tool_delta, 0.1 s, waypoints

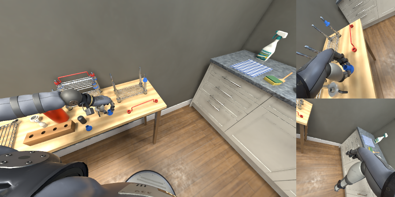R 503 255 87, 0 100 0, 10 0 100, 96, tips 15 -12 123, 21 106 124, 4 106 125, -13 107 122, -28 104 102. L -237 494 349, 0 100 0, -67 0 -74, 12, tips 15 -34 124, 24 -61 125, 6 -60 126, -10 -43 56, -22 -42 51. Camera 577, 0 74 68, 100 0 0

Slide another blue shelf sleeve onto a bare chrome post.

R500501500 L490452449499500502489t501485495i499507498m500508497r500500500l500500500
